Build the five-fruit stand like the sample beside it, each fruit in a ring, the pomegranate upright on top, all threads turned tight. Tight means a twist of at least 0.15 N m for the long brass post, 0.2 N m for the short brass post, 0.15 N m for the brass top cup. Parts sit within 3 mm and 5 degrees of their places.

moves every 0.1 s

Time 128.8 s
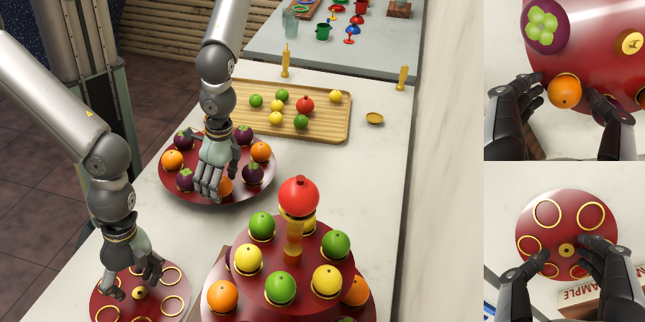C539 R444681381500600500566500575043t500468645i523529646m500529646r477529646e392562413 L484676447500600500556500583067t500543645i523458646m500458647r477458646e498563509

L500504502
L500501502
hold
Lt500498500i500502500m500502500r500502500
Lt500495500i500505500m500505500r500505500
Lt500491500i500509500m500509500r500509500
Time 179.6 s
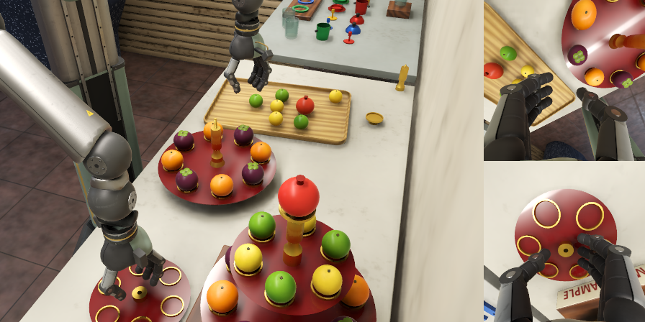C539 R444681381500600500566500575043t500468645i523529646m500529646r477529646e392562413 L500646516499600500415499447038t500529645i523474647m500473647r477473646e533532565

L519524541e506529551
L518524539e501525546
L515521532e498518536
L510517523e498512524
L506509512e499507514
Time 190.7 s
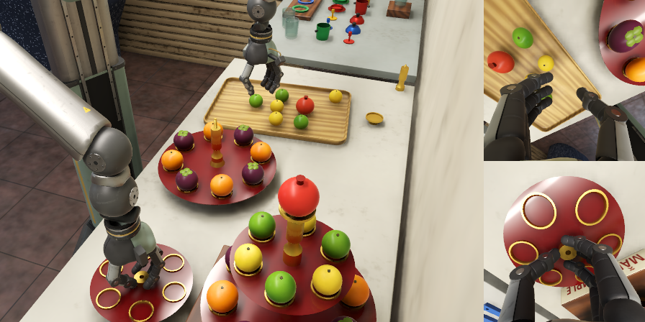C539 R446677383503600502576497565023t500485643i523504644m500525648r477504644e391563412 L508659533500600500415500447038t500529645i523474647m500473647r477473646e533546590

R506464518500496500500
R510460530500494499500
R512463538500492500500
R514466542501491500500e505480498
R516469545501490500500
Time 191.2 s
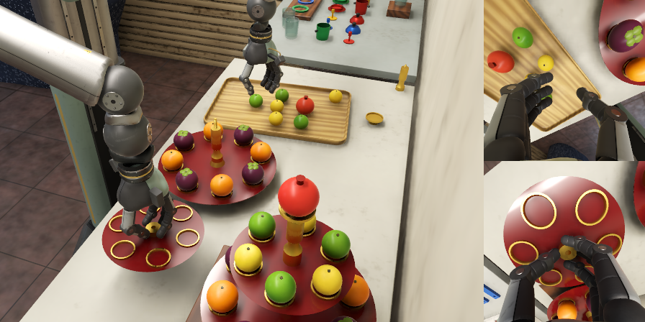C539 R453658401503600502566496575023t500485643i523504644m500525648r477504644e386551409 L508658534500600500415500447038t500529645i523474647m500473647r477473646e533546590

R515472545501489500500
R516474546501489500500
R516475547500489500500
R517476549500488500500e522488507
R516478548501488500500t500510497i500499500m500483495r500499500e524488508
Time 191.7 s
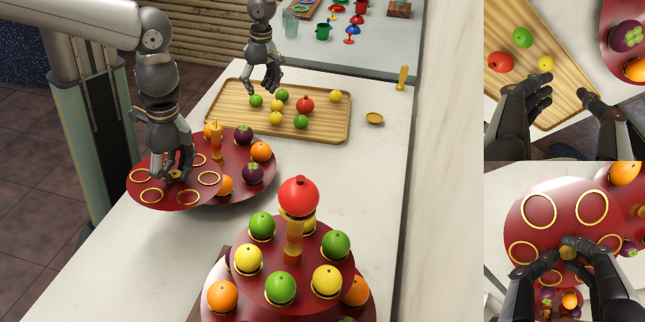C539 R462645427502600503548496587023t500485643i523504644m500525648r477504644e393544411 L508659534500600500415500447038t500529645i523474647m500473647r477473646e533546590

R516481548501489500500e526491510 Le501499498
R517483549501489500500e529493512 Le501500498
R517484550500489500500
R518484550500489500500e534487518
R517489550501490500500e535485522
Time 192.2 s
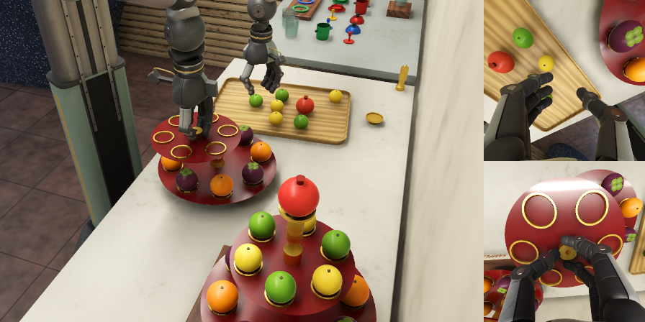C539 R472637454501600504529496596023t500485644i523504644m500525648r477503644e409539418 L509658533500600500415500447038t500529645i523474647m500473647r477473646e533545590

R517493550501492500500t500511496i500499500m500482495r500499500e535491524
R514497546500494500500e531500523
R513500539500495499500e526504521
R508503526e518506516
R504502514501499500500e510503509
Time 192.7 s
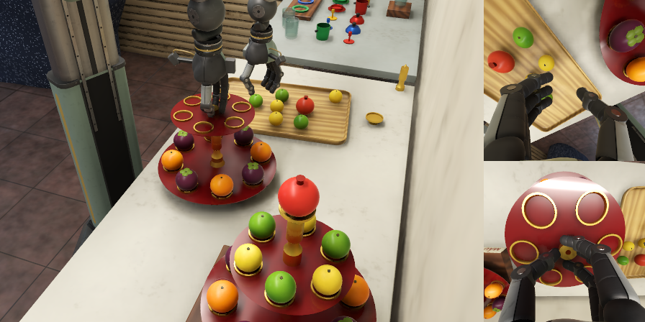C539 R480637474501600504520496598023t500485644i523503644m500525648r477503644e424538429 L509659534500600500415500447038t500529645i523474647m500473647r477473646e533545590

R500501505i500499500m500481494r500499500
R498500501
hold
hold
hold
hold
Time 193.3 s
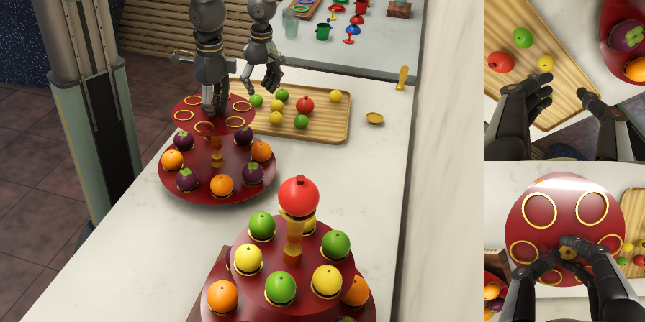C539 R480638475501600505520495598023t500485644i523502644m500525648r477502644e425538430 L509659534500600500415500447038t500529645i523474647m500473647r477473646e533545590

hold
R498499499
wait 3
R499498500
R501499499
R501501498
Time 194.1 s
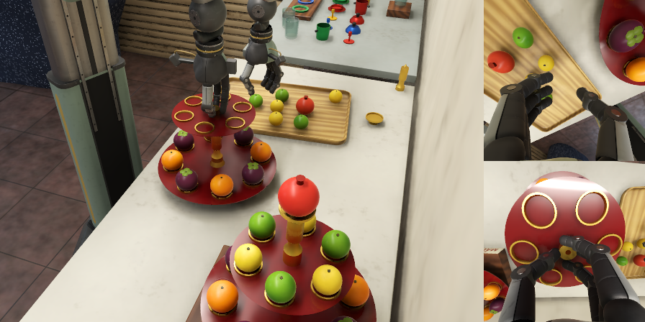C539 R480638475501600505520495598023t500485644i523502644m500525648r477502644e425538430 L509659534500600500415500447038t500529645i523474647m500473647r477473646e533545590

R500503499
R499504500
R499504500
R498504500
R498503500
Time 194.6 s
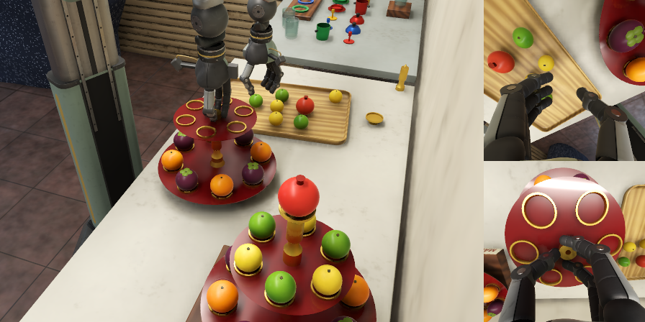C539 R481641474501600505520495598023t500485644i523502644m500525648r477502644e426540431 L509659534500600500415500447038t500529645i523474647m500473647r477473646e533545590

R498503500
R498504500
R498504500
R499503500
R499503500
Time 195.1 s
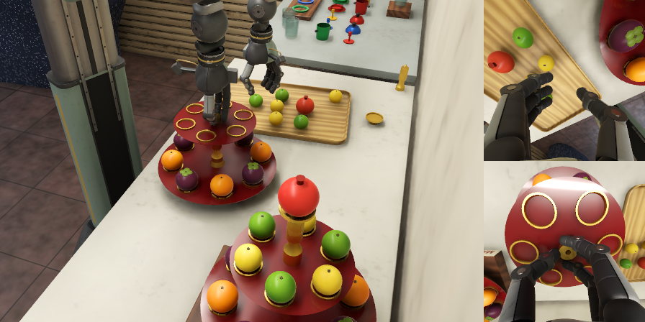C539 R480644474501600505520495598023t500485644i523502644m500525648r477502644e426542431 L509659534500600500415500447038t500529645i523474647m500473647r477473646e533545590

R498504500
R498504501t500510497
R498504501
R498504500
R498503500m500481494
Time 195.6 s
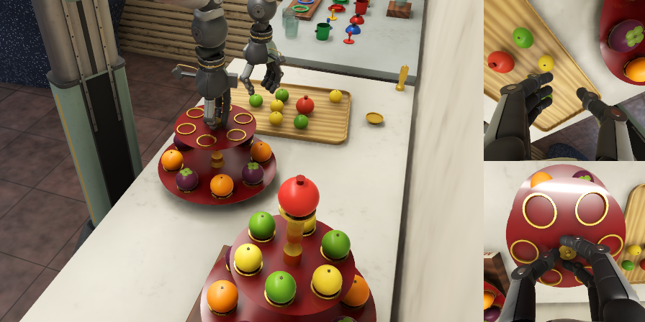C539 R480647474500600505520495598023t500485645i523502644m500525648r477502644e426544431 L509659534500600500415500447038t500529645i523474647m500473647r477473646e533545590

R499503500t500510496
R499504500t500509496r500501500
R498498500t500508497i500501501m500483495
Rr500501501
R499499500m500482494
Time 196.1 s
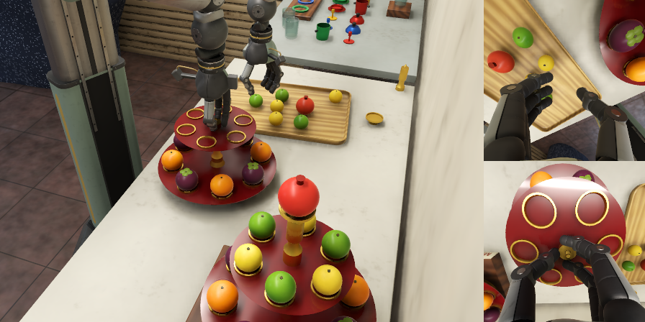C539 R480647474501600505520495598023t500484645i523502644m500525648r477502644e426544431 L509659534500600500415500447038t500529645i523474647m500473647r477473646e533545590

hold
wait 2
Rt500507498m500486496
Rt500503499m500495499
Rt500499500m500501500
Ri500501500r500501500
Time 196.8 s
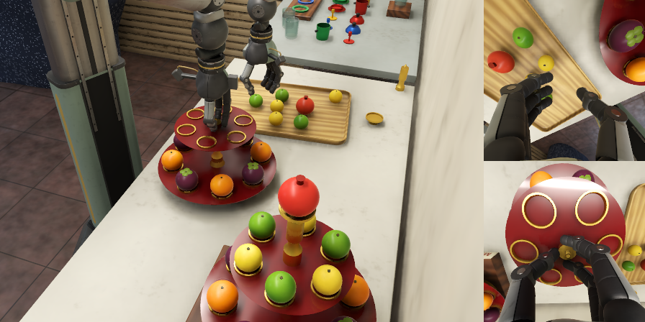C539 R480647474501600505520495598024t500484645i523503645m500526648r477503645e426544431 L509659534500600500415500447038t500529645i523474647m500473647r477473646e533545590

Rt500499500i500502500r500502500
Rt500499500m500500499
Rt500497499i500504500m500502499r500504500
Rt500493499i500509501m500506499r500509501
Rt500490499i500516501m500508499r500516501
Rt500489500i500517501m500509499r500517501
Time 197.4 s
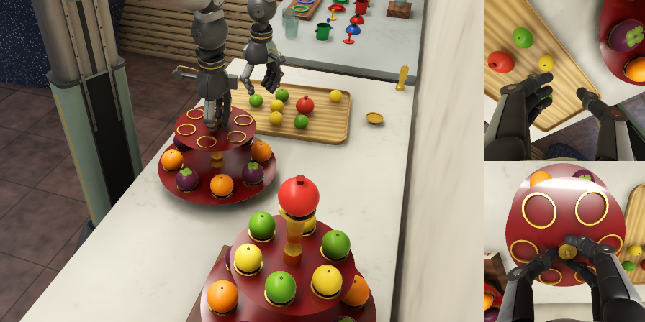C539 R480647474501600505520495598033t500479645i523509645m500530647r477509645e426544431 L509659534500600500415500447038t500529645i523474647m500473647r477473646e533545590

Rt500490500i500518501m500507499r500518501
Rt500494500i500512501m500504500r500512501
Rm500501500
Rm500498500
Rm500497500
Ri500501500m500497500r500501500
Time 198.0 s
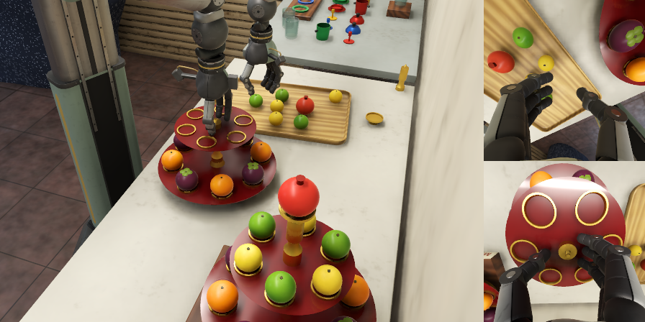C539 R480647474501600505520495598050t500469645i523529646m500537646r477529646e426544431 L509659534500600500415500447038t500529645i523474647m500473647r477473646e533545590

Rm500497500
Rm500497500
Rm500496500
Rm500496500
hold
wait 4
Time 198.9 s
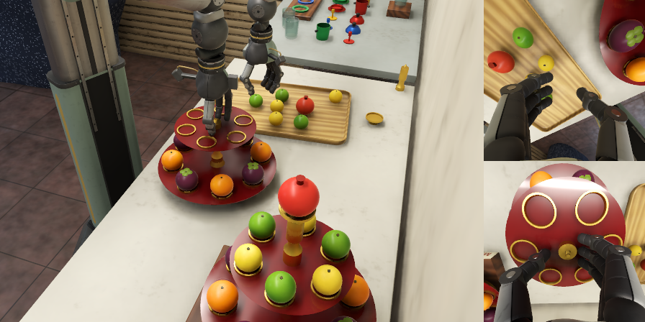C539 R480647474501600505520495598044t500469645i523529646m500530646r477529646e426544431 L509659534500600500415500447038t500529645i523474647m500473647r477473646e534545590

R498489499
R495479497
R487477490
R477482481499500500500
R470488472
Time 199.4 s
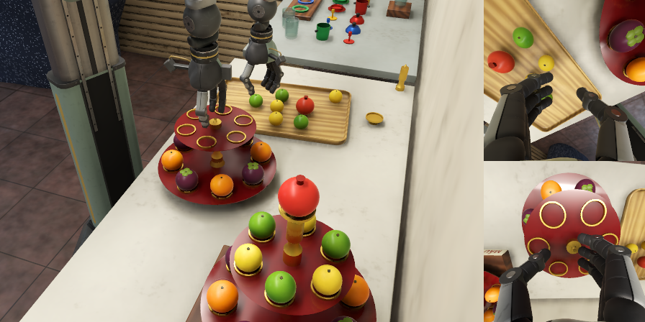C539 R476639470501600504520496598044t500469645i523529646m500530646r477529646e420539426 L509659534500600500415500447038t500529645i523474647m500473647r477473646e533545590

R465493467
R463498466499500500500e464493477
R462501466
R463503466499500501500
R464505467499500501500
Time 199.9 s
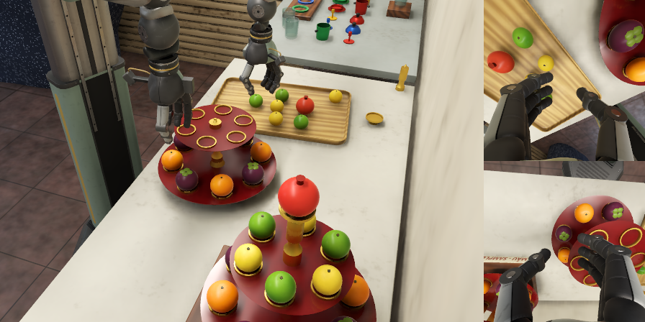C539 R457638451501600503520497598044t500469645i523529646m500530646r477529646e399536413 L509659534500600500415500447038t500529645i523474647m500473647r477473646e533545590

R464507467498500500500
R464508467e462501489
R464510467e462500491
R466511469499500501500
R470510473
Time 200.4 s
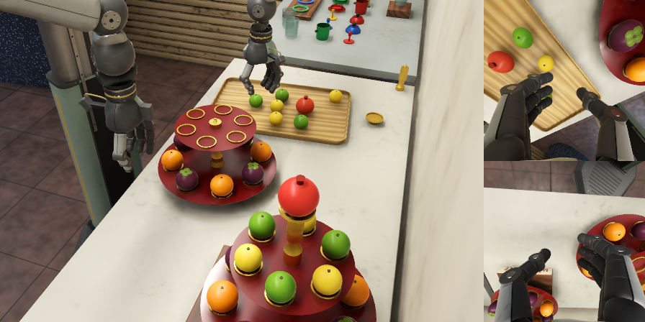C539 R438643433500600500520499598044t500469645i523529646m500530646r477529646e378537407 L508658534500600500415500447038t500529645i523474647m500473647r477473646e533545590

R477508479
R485506487
R492503494
R496501498
hold
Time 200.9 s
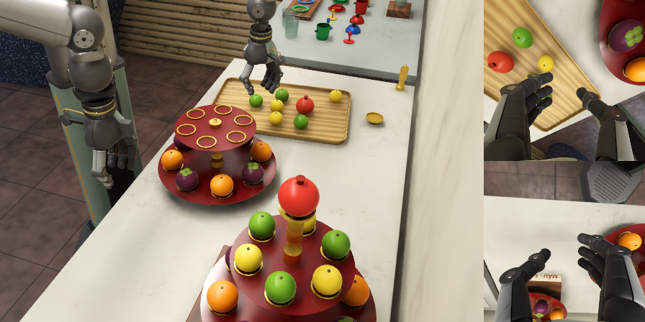C539 R430646426500600500520500598044t500469645i523529646m500530646r477529646e369539406 L508659534500600500415500447038t500529645i523474647m500473647r477473646e533545590

hold
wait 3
R500499501
hold
hold
hold
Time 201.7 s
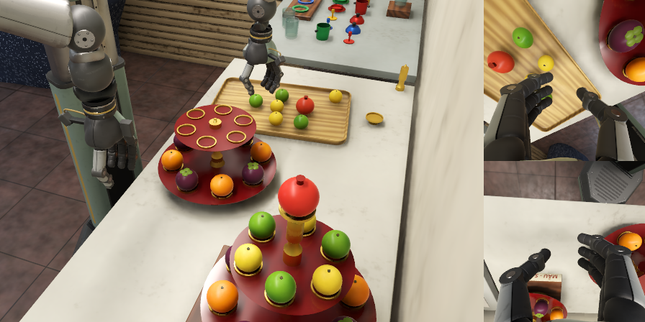C539 R431646426500600500520500598044t500469645i523529646m500530646r477529646e369539406 L508659534500600500415500447038t500529645i523474647m500473647r477473646e533545590

B501503497
B503514488
B505529476
B508542465
R505498505499500500500 B510549460
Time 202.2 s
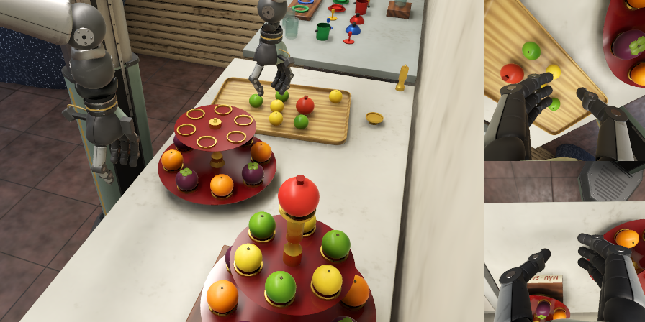C539 R431646431500600500528500596044t500469645i523529646m500530646r477529646e370539414 L518658531501600500411501455038t500529645i523474647m500473647r477473646e545545587

R504498504 B510548460
B509542465
B506528476
B502512489
hold
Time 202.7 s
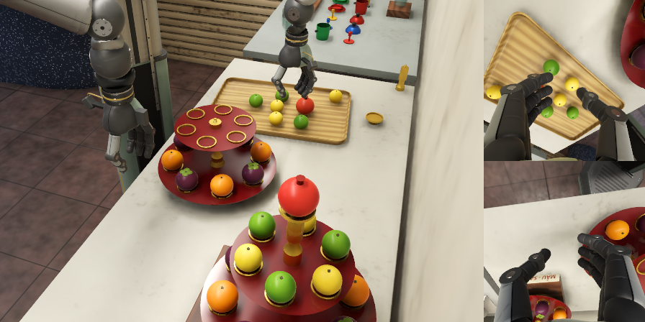C539 R437646437500600499537501593044t500469645i523529646m500530646r477529646e371539428 L532659530500600500407500463038t500529645i523474647m500473647r477473646e565545580

hold
hold
hold
hold
hold
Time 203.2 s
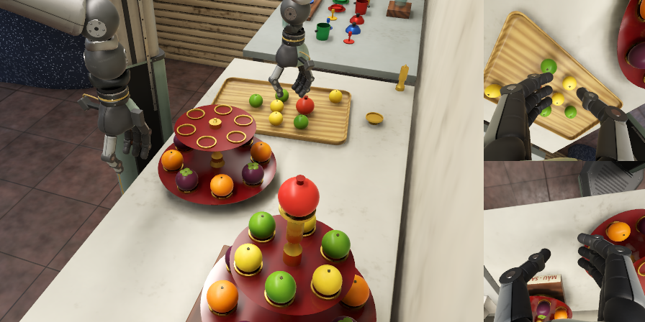C539 R435646437500600500537500593044t500469645i523529646m500530646r477529646e371539428 L530659529500600500407500463038t500529645i523474647m500473647r477473646e564545580

hold
hold
hold
R485499499 L508499506500492500500t500501500i500498500m500499500r500499500
R473499498 L519500512500485500500t500503500i500496500m500497500r500497500
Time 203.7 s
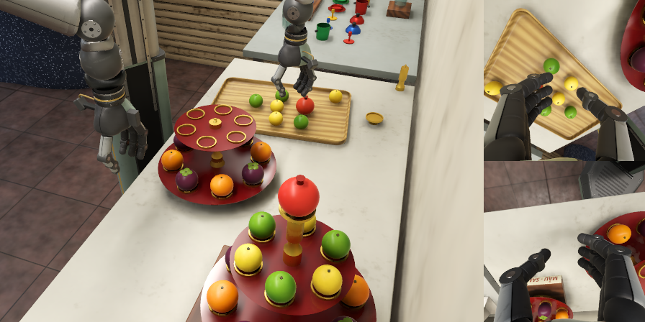C539 R433646436500600500537500593044t500469645i523529646m500530646r477529646e369539428 L531659530500600500409500459038t500529645i523473647m500473647r477473646e564545582

R471500499 L522500515500482500500
R476500500 L519499514500481500500i500498500
R485499500 L519499513500481500500e498505524
L519500512500481500500e497506522
L518500511500481500500
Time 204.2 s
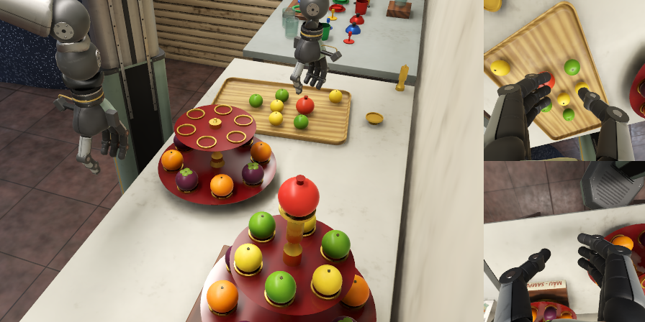C539 R423646436501600500537500593044t500469645i523529646m500530646r477529646e358539430 L544659538500600500432500427044t500532645i523470647m500470647r477470647e563547596

R501500500 L518500511500481500500
L516499511500481500500
R499499501501500500500 L515498511500481500500
L515498510500481500500
R499499500500500500500 L514499510500481499500
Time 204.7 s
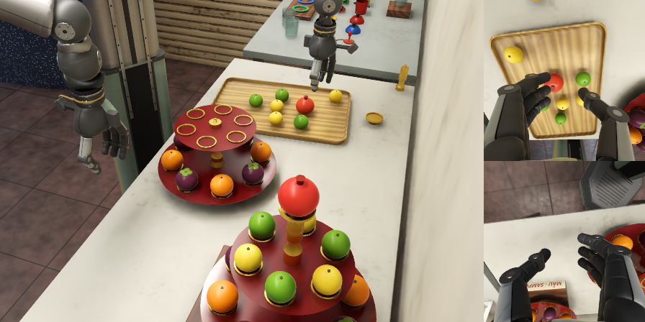C539 R423646436500600500537499593044t500469645i523529646m500530646r477529646e358539430 L553658543500600500462500407044t500532645i523470647m500470647r477470647e561547605

L514499510500481499500
R499500501 L514499510500481500500
L514499509500481500500
L513499509500482500500
L513498509500481500500
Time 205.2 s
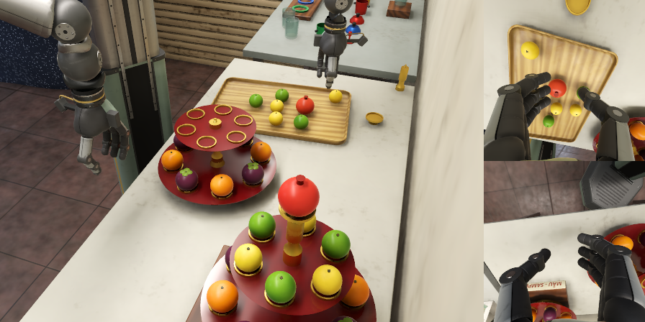C539 R423646436500600500537500593044t500469645i523529646m500530646r477529646e358539430 L560658548500600500494500400044t500532645i523470647m500470647r477470647e560547610

L513498509500481500500
L513498509500481500500
L513499509500482500500
L513499508500482500500
L512499508500481500500
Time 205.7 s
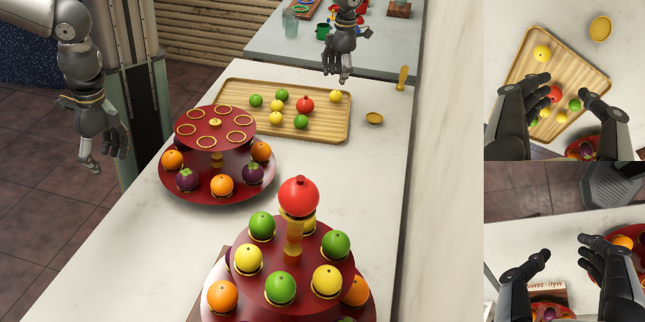C539 R423646436500600500537500593044t500469645i523529646m500530646r477529646e358539430 L568658553500600500533500405044t500532645i523470647m500470647r477470647e558547614

L512499509500481500500
L512498509500481500500
L512498508500481499500
L512499508500481499500
L512499509500481500500
